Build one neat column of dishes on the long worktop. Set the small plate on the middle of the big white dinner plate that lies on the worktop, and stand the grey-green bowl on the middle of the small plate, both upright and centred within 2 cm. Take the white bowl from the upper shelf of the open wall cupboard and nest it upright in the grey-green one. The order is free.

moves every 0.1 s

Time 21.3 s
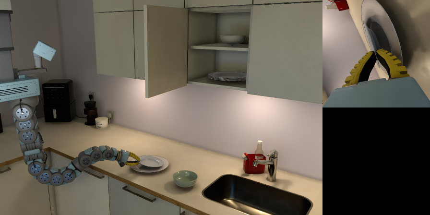C515 R459716705584544532459590484001e359717665

R498506499495500512500
R498506499496500511500
R498505499497500509500
R499504500497500506500
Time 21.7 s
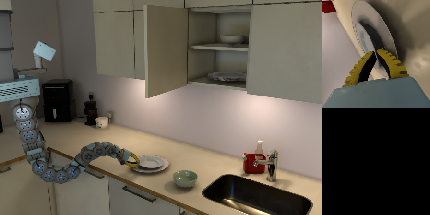C515 R458719704577557530447582479002e364713666

hold
R500500500500500502500
hold
R500500500
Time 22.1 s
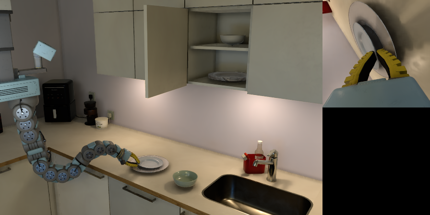C515 R458720704574561529443579478002e366712667

hold
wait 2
R500501500
hold
hold
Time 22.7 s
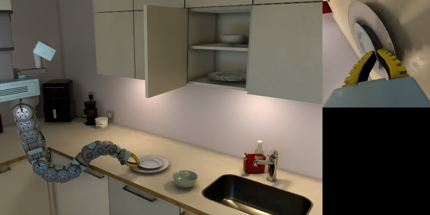C515 R458720704574561529443579478002e366712667

hold
hold
R500497499499500502510
R499494499499500503508
R500495500499501502500
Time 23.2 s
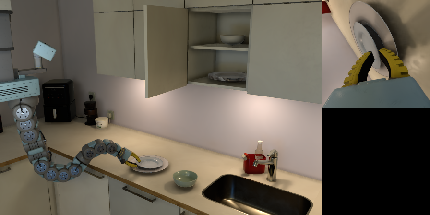C515 R457718704572563528441578477016e367710667

R499498500
R493497498
R486493494
R481485492500499499500
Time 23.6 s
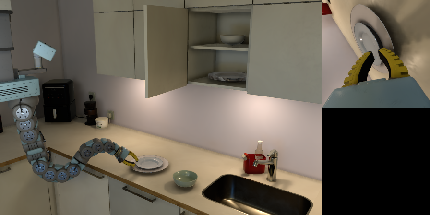C515 R453716702573563527441578477015e365710666

R481475493501499498508e490495498
R490464496502500497500e499489503
R500457500502500495507e511484505
R507457503502500495500
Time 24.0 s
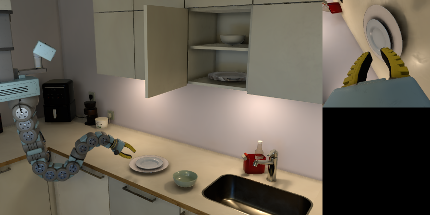C515 R450699701576557529447582479027e365705667

R507463503502500496500
R506472503501500497500
R504482502501500498500
R502491501
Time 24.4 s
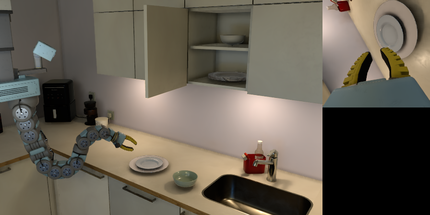C515 R452689702578554530450584480027e370700668

R501497500500500499500
R500500500
hold
hold
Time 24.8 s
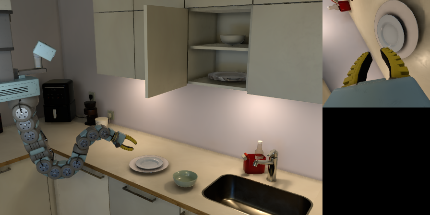C515 R452688702579553530450584480027e371699668

B500497500
B500491500
B500484500
B500478500
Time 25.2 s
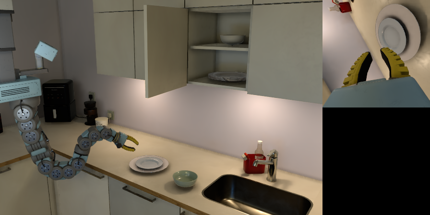C515 R455688700579553530450585480027e373699666

B500472500
B500466500
B500461501
B500455501
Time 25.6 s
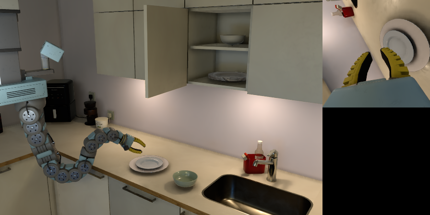C515 R468688690579553530450585480027e385699657

B500450500
B500446500
B500442500
B500439501
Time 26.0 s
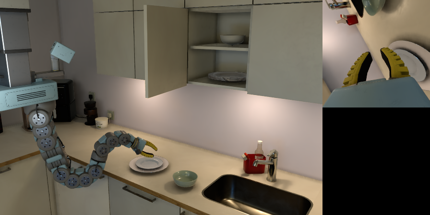C515 R487688674579553530450585480027e403699642

B500436501
B500433500
B500431500
B499430501
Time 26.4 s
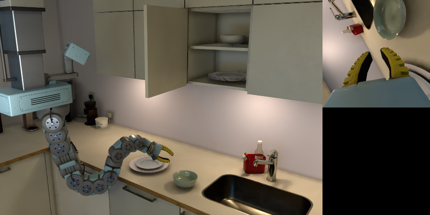C515 R508688658579553530450585480027e426699624

B499429501
B500429500
B500429500
B500430501
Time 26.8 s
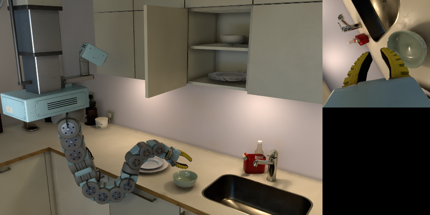C515 R536688636579553531450585480027e451699604

B500431501
B499434500
B499436500
B500439500
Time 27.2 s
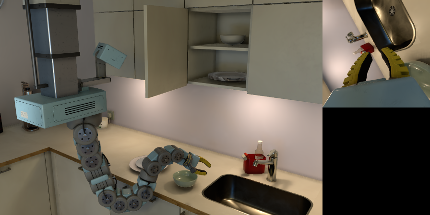C515 R558688617579553531450585480027e474699585

B500443501
B500447501
B500451500
B499456500
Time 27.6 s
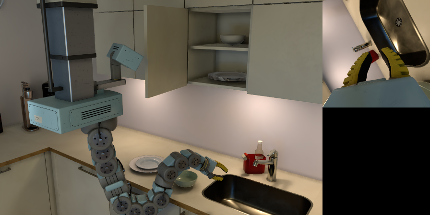C515 R575688605579553531450585480027e493699570

B499461500
B500467500
B500473500
B500479501
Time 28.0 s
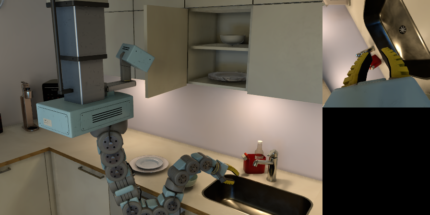C515 R587688594579553531450585480027e505699560

B500485501
B500491500
hold
hold
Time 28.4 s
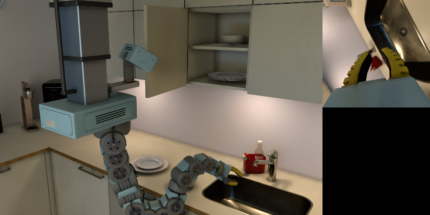C515 R590688592579553531450585480027e508699558

hold
hold
hold
R500499500
R500496500e500496500
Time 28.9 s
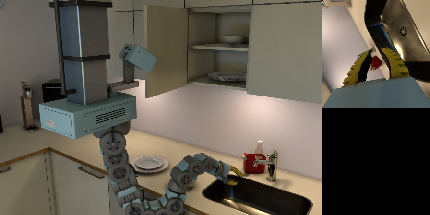C515 R590688592579553531450584480027e508699558

R500491500e500491500
R500487500e500487500
R500484500e500484500
R500481500e500481500
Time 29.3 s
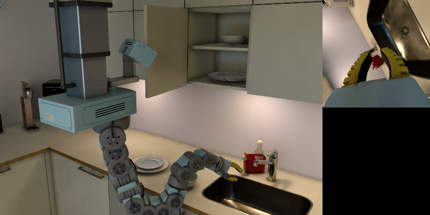C515 R590681592579553531450585480027e508694558

R500478500e501478500
R500474500e502476501
R500476500e502477501
R500480500e501480500
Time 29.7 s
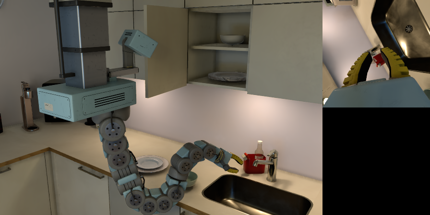C515 R590671592579554531450584480027e509684558

R500481500e501481500
R500481500e500481500
R500481500e500481500
R500481500e500481500
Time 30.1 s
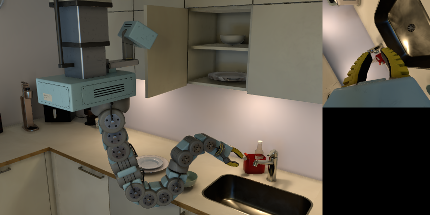C515 R590662592579553531450584480027e509675558

R501482500e500481500
R500480500e500480500
R500480500e500480500
R500481500e499481500
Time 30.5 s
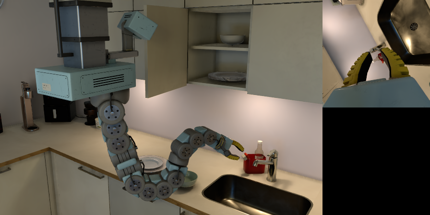C515 R590653592579553531450584480027e509666558

R500480500e500480500
R500480500e500480500
R500481500e499481500
R500480500e500480500
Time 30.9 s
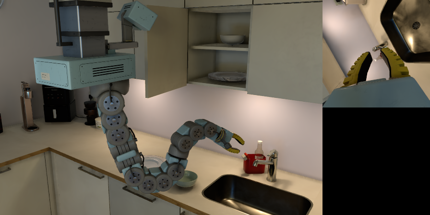C515 R590645592579554531450584480027e509658558

R500480500e500480500
R500480500e500480500
R500481500e500480500
R500480500e500480500
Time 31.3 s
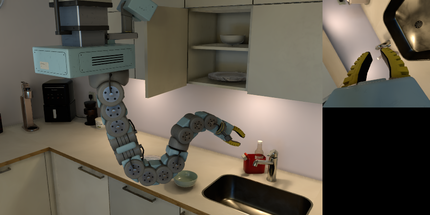C515 R590636592579554531450584480027e509649558

R500480500e500480500
R500480500e500480500
R500479500e500479500
R500479500e500479500
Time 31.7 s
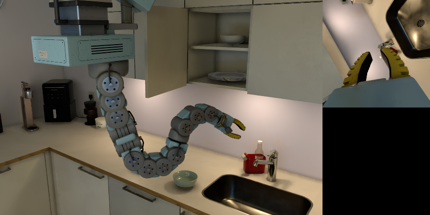C515 R590626592579553531450585480027e509639558

R500479500e500480500
R500481500e500481500
R500481500e500481500
R500481500e500481500
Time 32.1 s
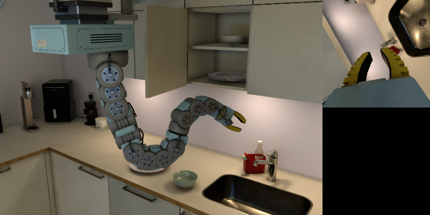C515 R590618592579553531450584480027e509631558

R500482500e500481500
R500484500e498483499
R500488500e497486499
R500493500e498491500
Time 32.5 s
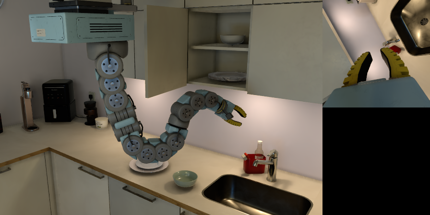C515 R590611592579553531450585480027e508623558

R500497500
hold
hold
hold
R500493507499498499500
